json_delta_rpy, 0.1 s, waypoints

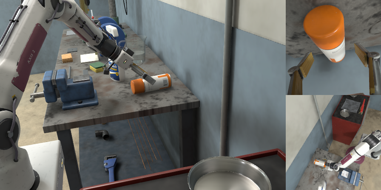R 520 526 68, 71 8 -70, -11 99 0, 100. Camera 283 -650 521, 16 90 -41, 98 -21 -8

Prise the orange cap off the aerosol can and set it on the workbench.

{"arm": {"position": {"x": 10.1, "y": 1.8, "z": -35.2}, "rotation": {"roll": -0.2, "pitch": -0.2, "yaw": 0.3}, "grip": 0.62}}
